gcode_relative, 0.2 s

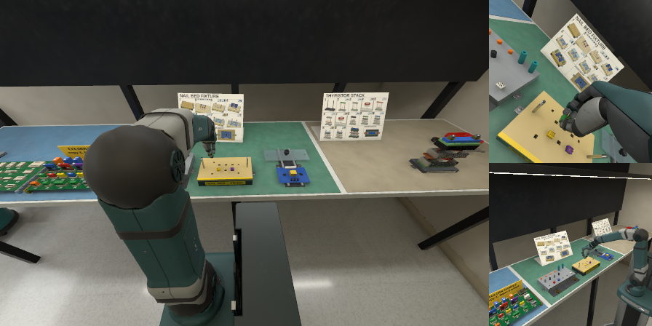R 76 -497 164, 0 0 -100, 1 -100 0, 9, tips 15 35 124, 21 58 125, 5 59 125. Base. Head -92 43. Camera -64 90 648, -2 -73 -68, -100 3 0

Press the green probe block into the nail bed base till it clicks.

G91 G1 X0.0 Y0.0 Z0.0 A0.0 B0.0 C0.0 S0.0
M100 (base) -34.9 0.0 0.0
